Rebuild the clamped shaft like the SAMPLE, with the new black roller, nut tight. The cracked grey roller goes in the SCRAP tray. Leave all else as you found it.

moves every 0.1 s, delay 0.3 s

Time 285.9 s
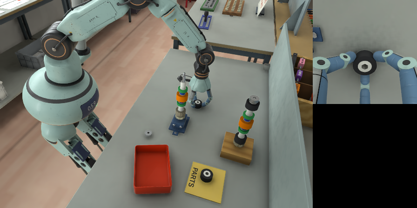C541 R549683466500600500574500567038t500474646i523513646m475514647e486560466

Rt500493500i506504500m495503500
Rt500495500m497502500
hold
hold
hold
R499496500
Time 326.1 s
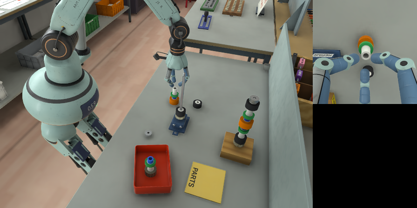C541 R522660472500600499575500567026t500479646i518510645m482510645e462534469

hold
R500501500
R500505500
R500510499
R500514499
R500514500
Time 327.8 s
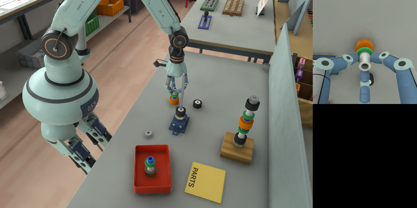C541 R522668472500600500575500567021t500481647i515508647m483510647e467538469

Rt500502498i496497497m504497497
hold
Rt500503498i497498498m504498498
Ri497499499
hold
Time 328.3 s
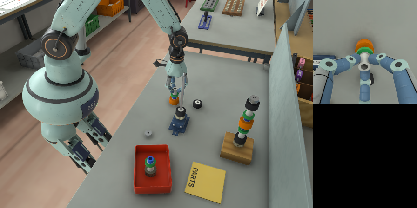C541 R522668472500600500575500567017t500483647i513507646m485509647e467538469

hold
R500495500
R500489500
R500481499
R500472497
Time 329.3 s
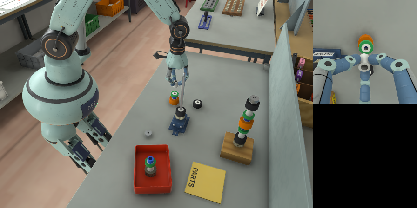C541 R522652470501600500574500567017t500483646i513508646m485509646e456530468

R501454487
R502454485
R502455482
R502464473
R503473463
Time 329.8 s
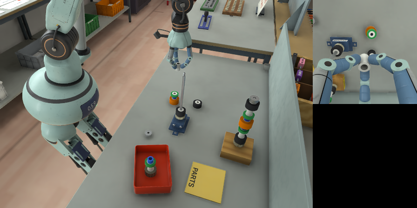C541 R523626463501600500575500567017t500483646i513508646m484509646e444523467

R505486458
R505495457
R504503464
R503507475
R501509487
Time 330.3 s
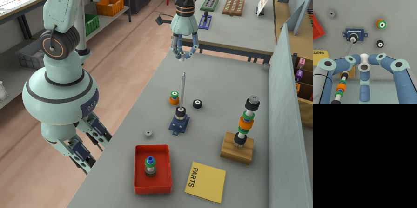C541 R525611445500600500575499567017t500483646i513508646m484509646e444524462

R500509496
R500505499
hold
hold
hold
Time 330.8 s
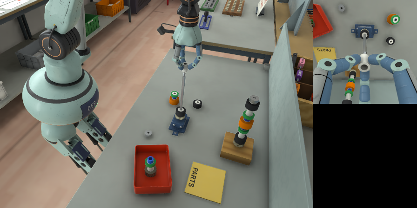C541 R526615435500600500575500567017t500483646i513508646m484509646e446525460

R500500501
R500501503
R500503503
R500504501
R500505500
R500505499
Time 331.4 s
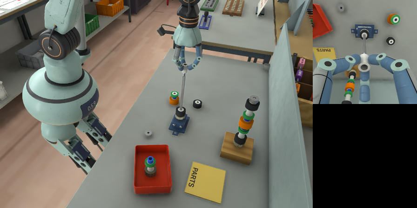C541 R526615436500600500575500567017t500483646i513508646m484509646e446525460

R500505500
R500505500
R500505500
R500505500
R500506500
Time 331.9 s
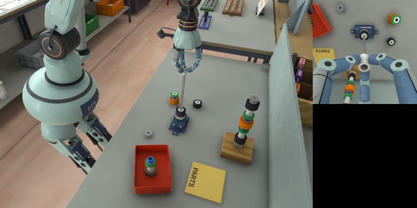C541 R526618436500600500575500567017t500483646i513508646m484509646e447526460

R500505500
R500504500
hold
hold
hold
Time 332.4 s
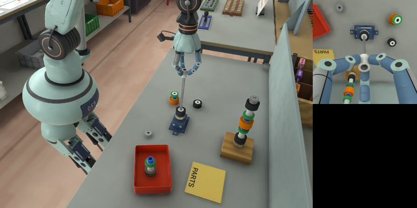C541 R526621436500600500575500567017t500483646i513508646m484509646e448526460

R500504500
R500510500
R500520500
R500527500
R501527500
R500523500498500500500
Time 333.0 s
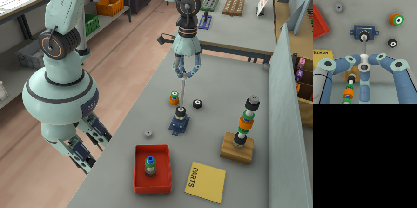C541 R526626436500600500575500567017t500483646i513508646m484509646e449527459

R500514501492500498500
R499506502485500497500
R499502504482500496500
R499502503481500496500
R499503503481500496500
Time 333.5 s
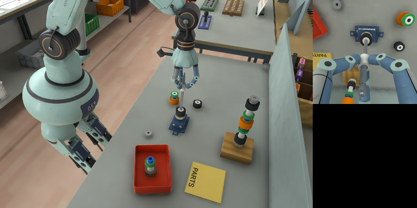C541 R526636436502599488575506566017t500483646i513508646m484509646e452528460

R500503503482500497500
R500506502485500497500
R500511501490500498500i500499500m506498498
R500521500494500499500
R500530500
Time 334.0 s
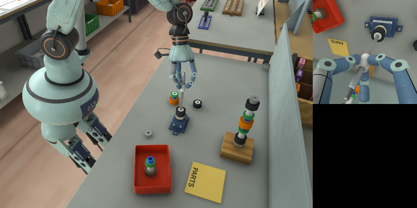C541 R526638437510589456575523562017t500483646i512507645m483508647e451527466

R500536500
R501537499
R501531499
R500524500
R500516500
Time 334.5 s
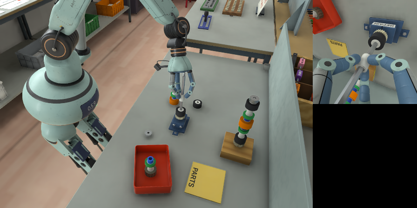C541 R526653437510588453575524561017t500483646i513506645m484509647e461533467

R500510500t500502499i499500500m504498498
Rt500501500m501499499
Rt500499500i501501500m499501500
Rt500497500i503502500m497502500
Rt500495500i505503501m496503500
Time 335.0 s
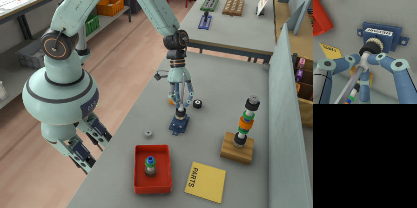C541 R526661437510588453575524561018t500482647i513506645m483509647e466537466

Rt500493500i509505501m495503500
Rt500495500
hold
Ri502502501
R500498504
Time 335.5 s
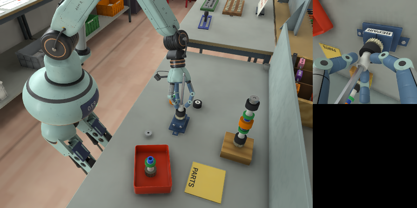C541 R526661437510588453575524561032t500475647i520511646m478512647e466537466

R498497509
R496495517
R495492524501500500500t500494500i505503500m495503500
R496490528506500501500t500493500i506503500m495504500
R496491528511500502500i505503500
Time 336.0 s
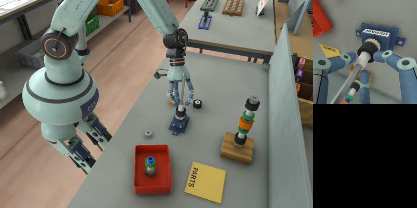C541 R525659441510588453575524561035t500475647i522513647m477512647e465536468

R497492528515500503500
R498495528518500504500
R500500529518500504500
R500505530518500504500
R500510527518500504500
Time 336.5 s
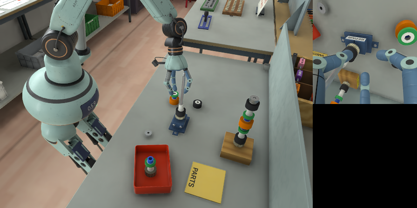C541 R523655457506596472575514565048t500468647i527516647m473516647e459532470

R501514522516500503500
R501520515510500501500
R500524509
R500520504
R499513501
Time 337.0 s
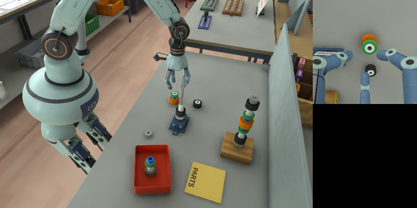C541 R522661471500600499574501567048t500468647i528516647m473516647e463535469

R499506500
R500502500
hold
hold
R500503500500499500500
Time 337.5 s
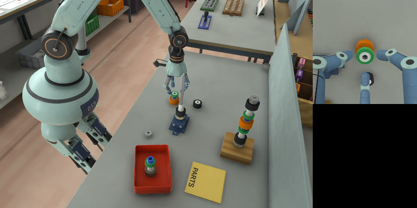C541 R522668472500600500575500567048t500468647i528516647m473516647e467537469

R500507500
R500511500500499500500
R500513499500499500500
R500512499500499500500
R500508500500499500500
R500504500
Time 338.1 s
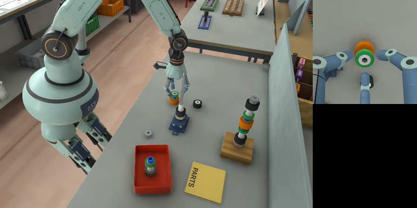C541 R522672472500600500573500568048t500468647i528516647m473516647e469540469

hold
R500500500
Rt500506500i495497500m505497500
Rt500510500
Rt500505500m505497500
Rt500505500i495497500m505497500
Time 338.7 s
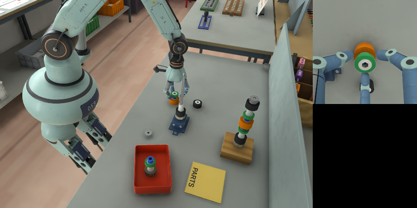C541 R522674472500600500573500569048t500468647i528516647m473516647e471541469

Rt500502499i496498499m504497499
Rt500504499i495497498m505497498
hold
hold
R500495500
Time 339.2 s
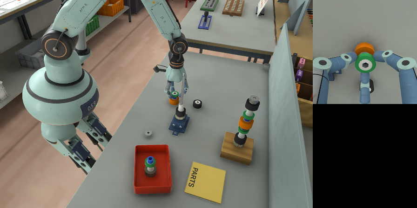C541 R522674472500600500573500569034t500476647i522513647m478513647e471541469

R500489500
R500480500
R500470499
R500460497
R500453495
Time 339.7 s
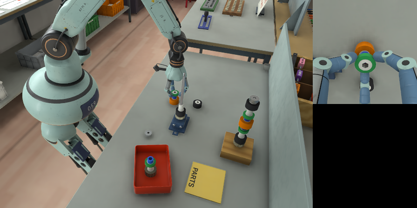C541 R522671472500600500573500569034t500476647i522512647m478512647e468538469

R500450491
R501451488
R502451486
R501452486
R501453485500501501500
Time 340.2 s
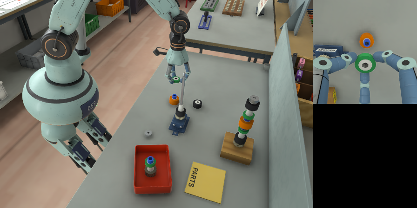C541 R522647469501600500573500569034t500476647i522512647m478512647e453528468

R502454482
R503461473500501500500
R504469463
R504483457
R505494456
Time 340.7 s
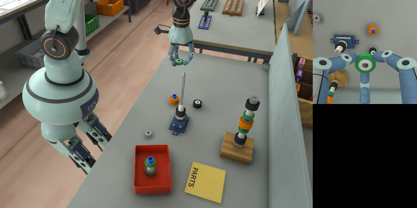C541 R524621460500600500573500568034t500476647i522512647m478512647e443523466

R504503463
R503507472499501500500
R501509486
R501509495
hold
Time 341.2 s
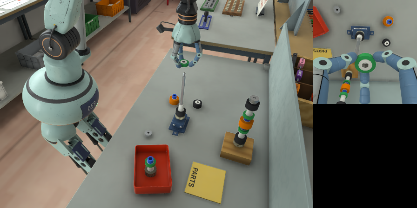C541 R526615438500600500574500567034t500476647i522512647m478512647e446525460

R500502500
hold
hold
hold
R500501500500497500500
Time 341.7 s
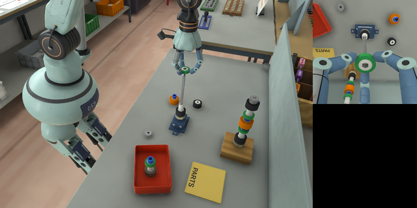C541 R526618435500600500574500567034t500476647i522512647m478512647e447526460

R499501499500495500500m504499499
R499503499500496500500
R500505500
R501505500
R501505500
R500505500
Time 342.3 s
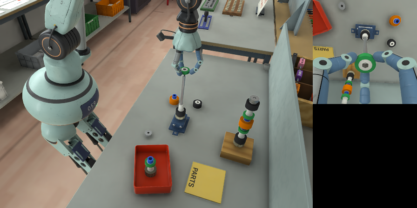C541 R526619435500600500571500571034t500476647i522512647m478513647e448526459

R500505500
R500505500
R500505500
R500505500
R500505500
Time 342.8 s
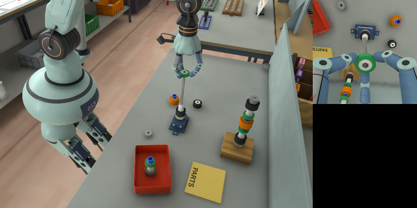C541 R526622435500600500571500571034t500476647i522512647m478513647e449527459

hold
hold
hold
R500504500
R500509500
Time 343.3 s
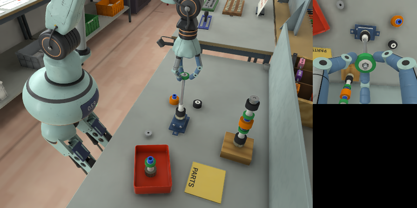C541 R526624435500600500571500571034t500476647i522512647m478513647e449527459

R500517500
R500522500
R500520500498500500500
R500515501495501499500
R499509503490502498500
